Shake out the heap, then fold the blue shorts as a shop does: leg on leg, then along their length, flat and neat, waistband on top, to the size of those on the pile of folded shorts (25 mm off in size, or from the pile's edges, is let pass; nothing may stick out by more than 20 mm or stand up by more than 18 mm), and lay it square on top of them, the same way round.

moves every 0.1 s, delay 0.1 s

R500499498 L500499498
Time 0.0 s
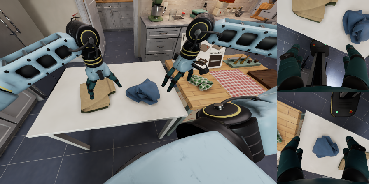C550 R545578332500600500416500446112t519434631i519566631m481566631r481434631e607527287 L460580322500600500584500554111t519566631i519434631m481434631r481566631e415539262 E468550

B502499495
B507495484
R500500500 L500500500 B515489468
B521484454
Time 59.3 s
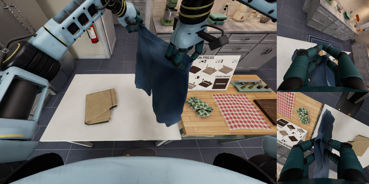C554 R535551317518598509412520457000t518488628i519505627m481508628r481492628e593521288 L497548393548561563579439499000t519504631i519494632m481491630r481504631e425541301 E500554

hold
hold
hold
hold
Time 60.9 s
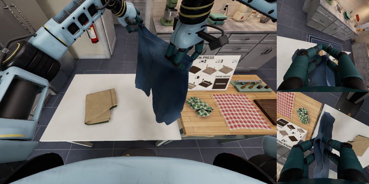C554 R535551317518598509412520457000t518488628i519505627m481508628r481492628e593521288 L497548393548561563579439499000t519504631i519494632m481491630r481504631e426541301 E500554

hold
hold
hold
hold
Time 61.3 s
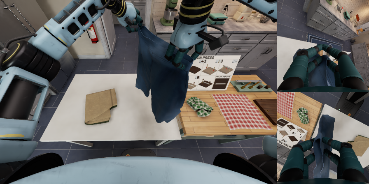C554 R535551317518598509412520457000t518488628i519505627m481508628r481492628e593521288 L497548393548561563579439499000t519504631i519494632m481491630r481504631e426541301 E500554

hold
hold
hold
hold
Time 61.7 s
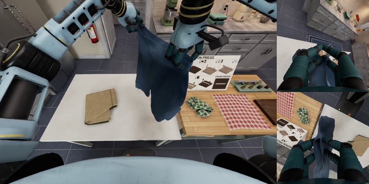C554 R535551317518598509412520457000t518488628i519505627m481508628r481492628e593521288 L497548393548561563579439499000t519504631i519494632m481491630r481504631e426541301 E500554

hold
hold
hold
hold
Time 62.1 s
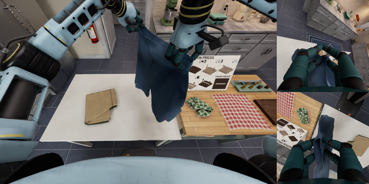C554 R535551317518598509412520457000t518488628i519505627m481508628r481492628e593521288 L497548393548561563579439499000t519504631i519494632m481491630r481504631e426541301 E500554

hold
hold
hold
hold
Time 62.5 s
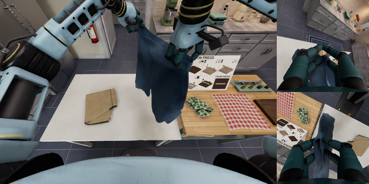C554 R535551317518598509412520457000t518488628i519505627m481508628r481492628e593521288 L497548393548561563579439499000t519504631i519494632m481491630r481504631e426541301 E500554

hold
hold
R501504495503501493500e496495500 L500504497
R502515492505501488500e494489497 L501514498
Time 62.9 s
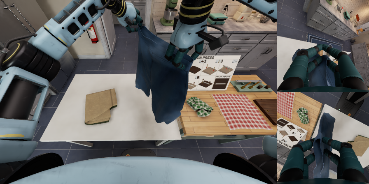C554 R535551317518598509412521457000t518488628i519505627m481508628r481492628e593521288 L497548393548561563579439499000t519504631i519494632m481491630r481504631e425541301 E500554

R507546495505500489500e502488491 L505546501
R510566499503500494500e508491488 L508566503
R505525499e501478483 L503526500
R498473496e489462477 L497473497
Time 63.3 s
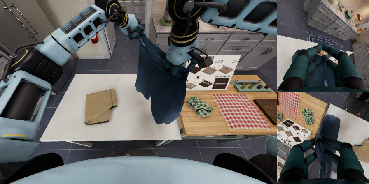C554 R538566317530594514415533458000t518488628i519505627m481508628r481492628e594516284 L499563394548561563579439499000t519504631i519494632m481491630r481504631e425549302 E500554

R498485497e492473484 L498484496500500500500
R503527497 L503527497
R501515498 L500516498
R495469498 L495469499
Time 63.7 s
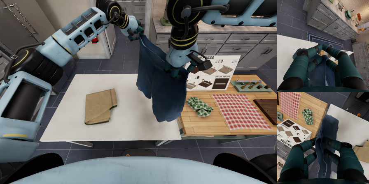C554 R538566317530594514415533459000t518488628i519505627m481508628r481492628e593511281 L499563394548561563579439499000t519504631i519494632m481491630r481504631e425549303 E500554

R492451497 L492451497
R493467493 L494466493
hold
hold
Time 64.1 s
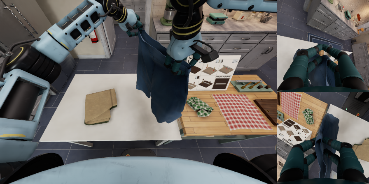C554 R536554315529595514415532459000t518488628i519505627m481508628r481492628e591507278 L497552392548561563579439499000t519504631i519494632m481491630r481504631e425543301 E500554

hold
hold
hold
hold
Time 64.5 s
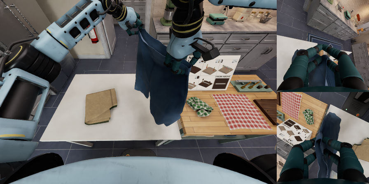C554 R536554315529595514415532458000t518488628i519505627m481508628r481492628e591507278 L497552393548561563579439499000t519504631i519494632m481491630r481504631e425543301 E500554

hold
hold
hold
hold
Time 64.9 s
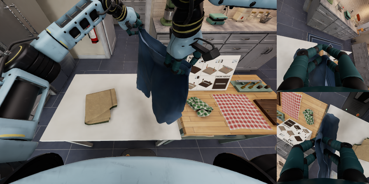C554 R536554315529595514415532459000t518488628i519505627m481508628r481492628e591507279 L497551393548561563579439499000t519504631i519494632m481491630r481504631e425543302 E500554

hold
hold
B501501497
B504504486
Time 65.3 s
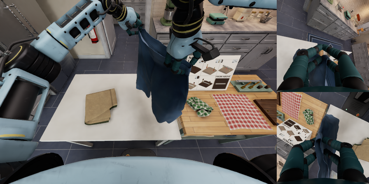C554 R536554315529595514415532458000t518488628i519505627m481508628r481492628e591507278 L497552393548561563579439499000t519504631i519494632m481491630r481504631e425543302 E500554

B508509472
B513513458
B517516446
B520519436
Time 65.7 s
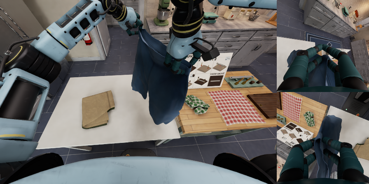C554 R536554316529595514415532459000t518488628i519505627m481508628r481492628e591507278 L497551393548561563579439499000t519504631i519494632m481491630r481504631e426543305 E500554

B522521430
B523522428
B522521428
B521520432
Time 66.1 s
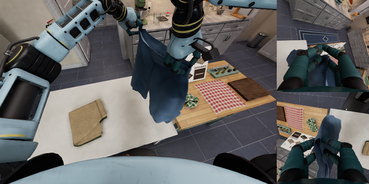C554 R536554315529595514415532458000t518488628i519505627m481508628r481492628e591507277 L497552393548561563579439499000t519504631i519494632m481491630r481504631e426543305 E500554

B519518439
B516515449
B512512461
B507508475
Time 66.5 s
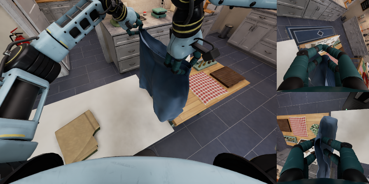C554 R536554315529595514415532458000t518488628i519505627m481508628r481492628e591507277 L497552392548561563579439499000t519504631i519494632m481491630r481504631e425543302 E500554

B503503489
hold
hold
hold
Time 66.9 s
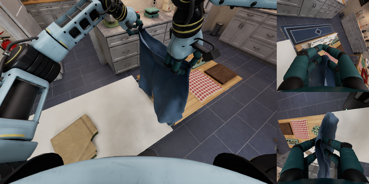C554 R536554315529595514415532459000t518488628i519505627m481508628r481492628e591507278 L497551392548561563579439499000t519504631i519494632m481491630r481504631e425543301 E500554

hold
hold
hold
hold
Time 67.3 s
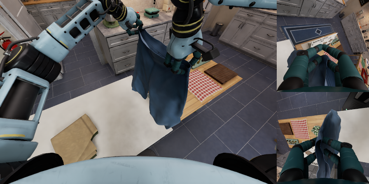C554 R536554315529595514415532458000t518488628i519505627m481508628r481492628e591507278 L497552393548561563579439499000t519504631i519494632m481491630r481504631e425543301 E500554

hold
hold
hold
hold
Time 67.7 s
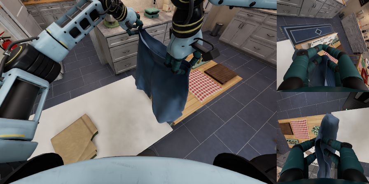C554 R536554315529595514415532458000t518488628i519505627m481508628r481492628e591507279 L497551393548561563579439499000t519504631i519494632m481491630r481504631e425543302 E500554

hold
hold
hold
hold
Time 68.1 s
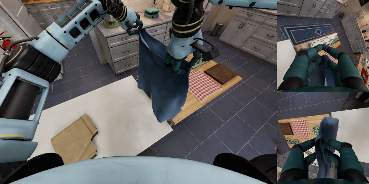C554 R536554315529595514415532458000t518488628i519505627m481508628r481492628e591507278 L497552393548561563579439499000t519504631i519494632m481491630r481504631e425543301 E500554

hold
hold
hold
hold
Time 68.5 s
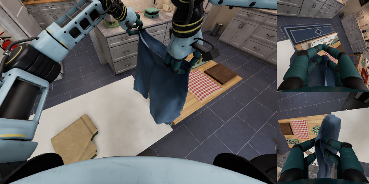C554 R536554315529595514415532458000t518488628i519505627m481508628r481492628e591507278 L497551393548561563579439499000t519504631i519494632m481491630r481504631e425543302 E500554

hold
hold
hold
hold
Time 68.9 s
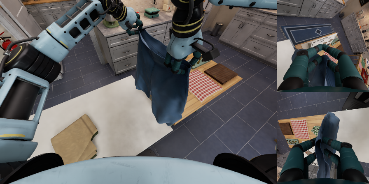C554 R536554315529595514415532458000t518488628i519505627m481508628r481492628e591507278 L497551393548561563579439499000t519504631i519494632m481491630r481504631e425543302 E500554

hold
hold
hold
hold
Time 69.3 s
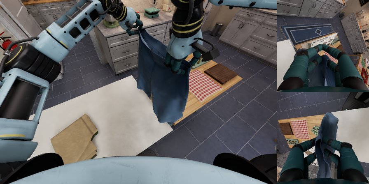C554 R536554315529595514415532458000t518488628i519505627m481508628r481492628e591507278 L497551393548561563579439499000t519504631i519494632m481491630r481504631e425543302 E500554

hold
hold
hold
hold
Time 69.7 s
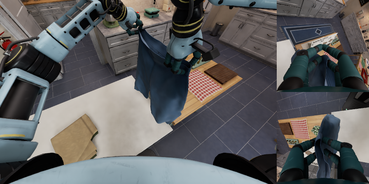C554 R536554315529595514415532458000t518488628i519505627m481508628r481492628e591507278 L497551393548561563579439499000t519504631i519494632m481491630r481504631e425543302 E500554

hold
hold
hold
hold
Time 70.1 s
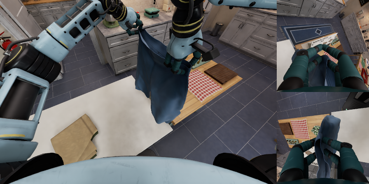C554 R536554315529595514415532458000t518488628i519505627m481508628r481492628e591507278 L497551393548561563579439499000t519504631i519494632m481491630r481504631e425543302 E500554

hold
hold
hold
hold
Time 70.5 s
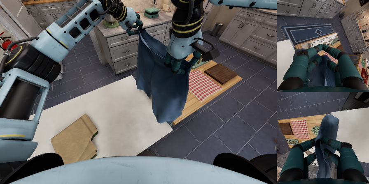C554 R536554315529595514415532458000t518488628i519505627m481508628r481492628e591507278 L497551393548561563579439499000t519504631i519494632m481491630r481504631e425543302 E500554

hold
R502502501 L501501500
R505504503500499500500 L502503503500499501500
R508508507 L503506506501498501500
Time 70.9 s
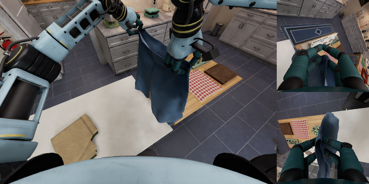C554 R536555316529595514415532458000t518488628i519505627m481508628r481492628e591507279 L498552393548561563579439499000t519504631i519494632m481491630r481504631e426543302 E500554

R510510509500498500500 L504507508501497502500
R512512510500498500500 L505508509501497502500
R512512510500497500500 L505508509501497502500
R512512510 L505508509501497501500
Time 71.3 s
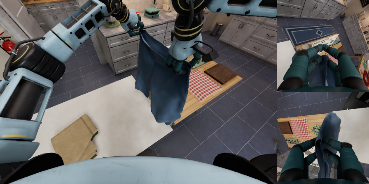C554 R540559319529595514416532456000t518488628i519505627m481508628r481492628e594510279 L499555396544562565580441501000t519504631i519494632m481491630r481504631e430543303 E500554

R512512510501498500500 L505508508501497501500
R512512510501498499500 L504508509501497501500
R512512510501497499500 L504508509501497502500
R512512510 L504508510501497502500
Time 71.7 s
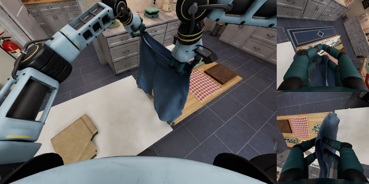C554 R544563324528595516417532454000t518488628i519505627m481508628r481492628e596513280 L501558400541562567581442504000t519504631i519494632m481491630r481504631e435543303 E500554

R512512510500498500500 L504507509501497502500
R510510509500498500500 L504506508501497501500
R508508506 L502505505501497501500
R505504502 L500503503
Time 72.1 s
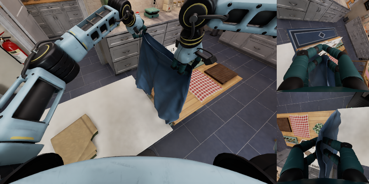C554 R548567328528595516418532452000t518488628i519505627m481508628r481492628e598516280 L503561404538562568582443506000t519504631i519494632m481491630r481504631e440543303 E500554

hold
L498499499
R499499497
hold
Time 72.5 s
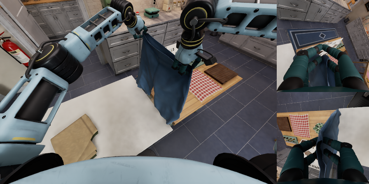C554 R549568329528595517419532452000t518488628i519505627m481508628r481492628e599516280 L503561404537562569582444507000t519504631i519494632m481491630r481504631e441543303 E500554

hold
hold
hold
hold
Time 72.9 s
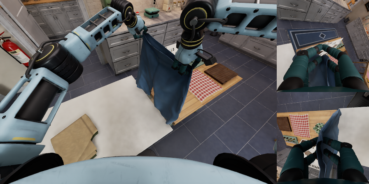C554 R549568329528595517419532452000t518488628i519505627m481508628r481492628e599516280 L503561405537562569582444507000t519504631i519494632m481491630r481504631e441543303 E500554

hold
hold
hold
hold
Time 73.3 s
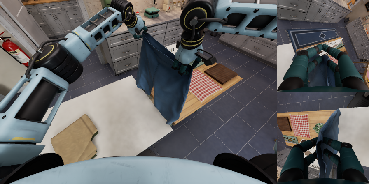C554 R549568329528595517419533452000t518488628i519505627m481508628r481492628e599516280 L503561404537562569582444507000t519504631i519494632m481491630r481504631e441543303 E500554

hold
hold
hold
hold
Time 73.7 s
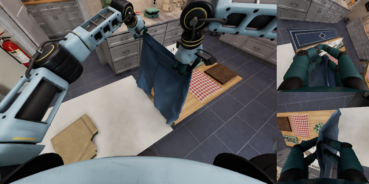C554 R549568329528595517419533452000t518488628i519505627m481508628r481492628e599516280 L503561404537562569582444507000t519504631i519494632m481491630r481504631e441543303 E500554

hold
hold
hold
hold
hold
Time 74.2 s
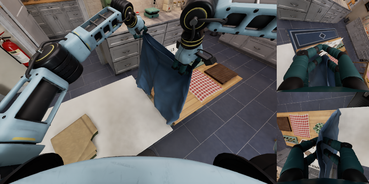C554 R549568329528595517419533452000t518488628i519505627m481508628r481492628e599516280 L503561404537562569582444507000t519504631i519494632m481491630r481504631e441543303 E500554

hold
hold
hold
hold
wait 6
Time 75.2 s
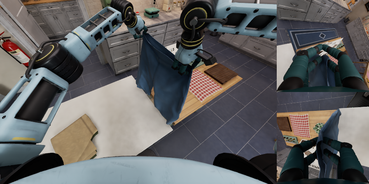C554 R549568329528595517419533452000t518488628i519505627m481508628r481492628e599516280 L503561404537562569582444507000t519504631i519494632m481491630r481504631e441543303 E500554

hold
hold
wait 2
R494502494500499500500 L492502496
R489505491501499499500 L486505493
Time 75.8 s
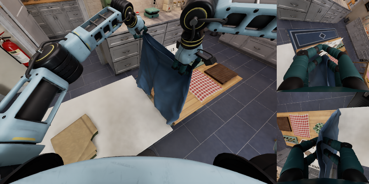C554 R549568329528595517419533452000t518488628i519505627m481508628r481492628e599516280 L503561404537562569582444507000t519504631i519494632m481491630r481504631e441544303 E500554

R482509487501498499500 L479509489499499500500
R477512485 L474513486
R475515483500498499500 L472516484
R475517483500498499500 L472518484499499500500
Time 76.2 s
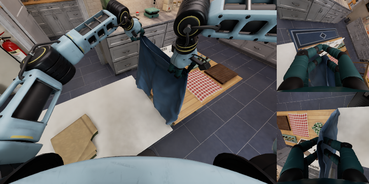C554 R543572326528594518420534451000t518488628i519505627m481508628r481492628e595515282 L497565401536563569582444508000t519504631i519494632m481491630r481504631e429547303 E500554

R476519483500498499500 L473520485498499500500
R478520484500498499500e482498511 L475521486
R479522484500498499500 L476522486498500500500
R479522484501498499500 L476522486
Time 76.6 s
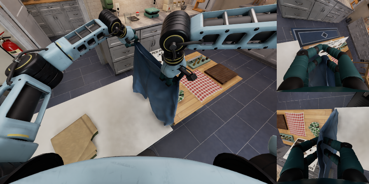C554 R535579321529594519422535449000t518488628i519505627m481508628r481492628e590515286 L489572396536564568582444509000t519504631i519494632m481491630r481504631e419551300 E500554

R479523484 L476523486498500500500
R479523485501498499500 L477524486
R480523485500498499500 L477524487498499500500
R480523485500498499500 L478524487498499500500
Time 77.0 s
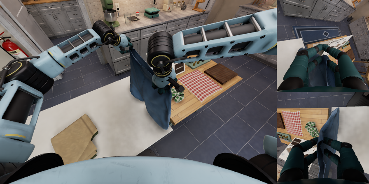C554 R528587317530593521423537448000t518488628i519505627m481508628r481492628e583516291 L481581392536565567582444510000t519504631i519494632m481491630r481504631e410555296 E500554

R481524485501498499500 L478524487
R481525485501498499500 L479525487498500500500
R482524485501497499500 L479525487498500500500
R481524486 L479525488
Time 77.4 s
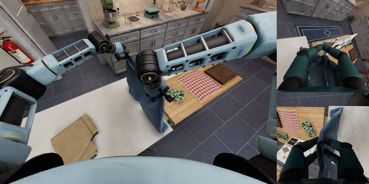C554 R521595313532592523425539446000t518488628i519505627m481508628r481492628e574518295 L474589387536566566582444512000t519504631i519494632m481491630r481504631e403559292 E500554

R481524486500498499500 L479525488498499500500
R481525486500498499500 L479525487
R482524485501498499500 L479524487498499500500
R482524485 L479524487
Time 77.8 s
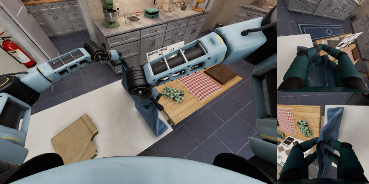C554 R514604309532592524427540445000t518488628i519505627m481508628r481492628e565521298 L467598383536567565582444513000t519503631i519494632m481491630r481504631e398562287 E500554

R482524485501498500500 L479524487498500500500
R482524485501498499500 L479524487498500500500
R481524485 L480524487
R481524485501499499500 L480524488498499500500
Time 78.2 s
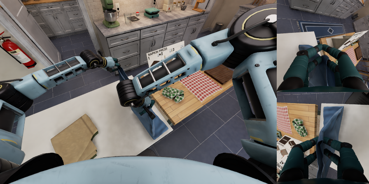C554 R508612305533591526429542444000t518488628i519505627m481507628r481492628e554526300 L460607379536569563581444515000t519503631i519494632m481491630r481504631e393564282 E500554

R481524486 L479525488
R482524486501498500500 L480524488498499500500
R482524486501498500500 L479524487
R482524485501498499500 L480524487498500500500
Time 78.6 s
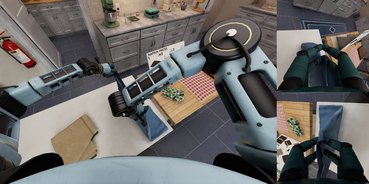C554 R502620301534590527430543444000t518488628i519505627m481507628r481492628e547530301 L453615376536570562581444516000t519503631i519494632m481491630r481504631e390566279 E500554

R482524485501498499500 L480524487
R482524485 L479524487498499500500
R482524485501498500500e479529498 L479524487
R482523486501498500500e484535499 L480524488498499500500
